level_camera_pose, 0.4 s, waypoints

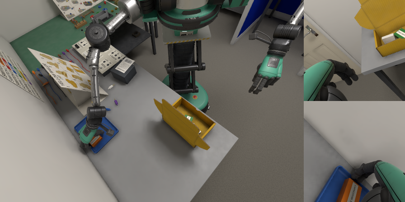R -384 728 195, -13 99 11, -69 0 -73, 78, tips 15 -1 124, 24 92 126, 7 93 126, -10 40 66, -22 39 60. L 393 592 383, -6 99 -14, 43 15 89, 60, tips 15 -9 124, 24 -84 125, 6 -84 125, -10 -40 66, -22 -39 60. Base. Camera 1559, -10 87 48, 99 12 0
R404682299487599511431500427078t500500500i500500500m500500500r500500500l500500500 L598648346494599486543515589060t500500500i500500500m500500500r500500500l500500500 B500500500

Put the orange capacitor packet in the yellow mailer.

R406682301488599512431500427078i500500499m499501500l501500500
